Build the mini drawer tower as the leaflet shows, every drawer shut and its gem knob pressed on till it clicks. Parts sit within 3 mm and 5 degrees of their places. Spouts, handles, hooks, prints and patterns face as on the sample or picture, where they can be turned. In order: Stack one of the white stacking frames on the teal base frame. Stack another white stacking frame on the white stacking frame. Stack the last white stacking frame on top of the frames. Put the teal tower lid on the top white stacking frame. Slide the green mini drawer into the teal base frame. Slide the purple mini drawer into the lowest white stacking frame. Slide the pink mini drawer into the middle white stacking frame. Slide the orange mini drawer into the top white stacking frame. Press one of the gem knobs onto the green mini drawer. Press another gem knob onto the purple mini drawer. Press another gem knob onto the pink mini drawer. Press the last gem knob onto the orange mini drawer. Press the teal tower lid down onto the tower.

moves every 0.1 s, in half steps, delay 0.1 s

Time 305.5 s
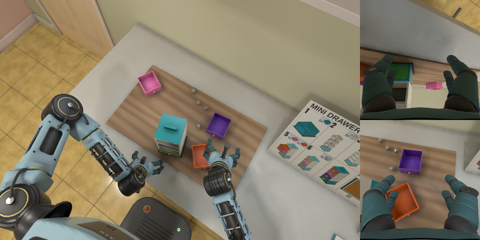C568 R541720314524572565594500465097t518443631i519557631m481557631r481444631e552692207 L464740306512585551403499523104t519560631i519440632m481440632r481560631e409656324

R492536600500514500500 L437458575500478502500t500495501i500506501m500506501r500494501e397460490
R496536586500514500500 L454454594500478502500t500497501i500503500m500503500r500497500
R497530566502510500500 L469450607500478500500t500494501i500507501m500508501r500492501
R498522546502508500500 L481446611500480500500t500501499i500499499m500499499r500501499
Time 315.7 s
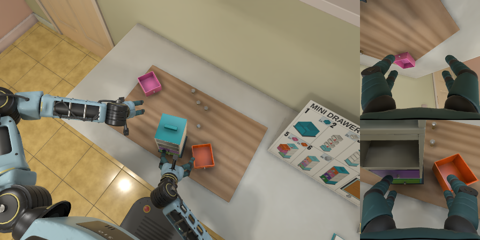C568 R496732304518573566596500473105t518439631i519561631m481560631r481440632e532701208 L447713355494587549401500489097t519557631i519443631m481443631r481557631e379637319

R530480463492496502500 L533492573506484498500
R561466465488494505500e555480478 L542486592506480498500
R587454472484490505500 L548478602506476498500
R607444477482488507500 L553470606506472500500
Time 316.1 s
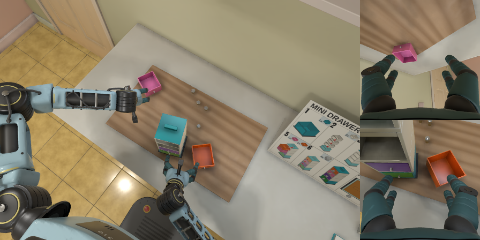C568 R503728298515576563597501476105t518439631i519561631m481560631r481440632e537700203 L452712369490586551402501479097t519557631i519443631m481443631r481557631e387638323

R613436483484486507500t500504500i500496500m500496500r500503500 L554462604504472500500e603494522
R614428489490486506500t500504501i500493502m500493502r500506501 L552458596502472502500
R612422495496488506500t500503500i500497500m500497500r500503500 L548454584500474502500
R606416501504488506500t500505501i500492501m500492501r500507501e571440479 L539460562500478502500
